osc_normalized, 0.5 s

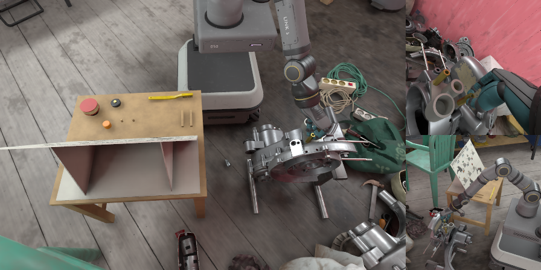R 557 232 481, 12 7 -99, 86 49 14, 0, tips 7 30 103, 14 47 105, 5 38 53. Base. Camera 881 -108 1099, -48 1 -88, 4 100 -1

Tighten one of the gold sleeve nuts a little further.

[0.003, 0.002, 0.006, 0.001, -0.004, -0.140, 1.00, 0.000, 0.000, 0.000, 0.000, 0.000, 0.000, 0.000, 0.000, 0.000, 0.000, 0.000, 0.000]
